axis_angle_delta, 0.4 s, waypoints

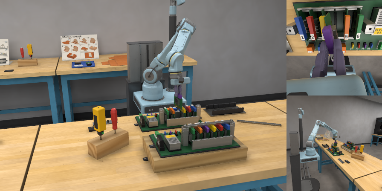R 523 13 174, 20 3 -98, 16 -99 1, 11. Base. Camera 1901 -507 686, -92 22 -33, 24 97 -2

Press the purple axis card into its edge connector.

position: 0.1 -0.2 -2.9; rotation: 0.01 0.00 -1.00 9.9; gripper: 0.0
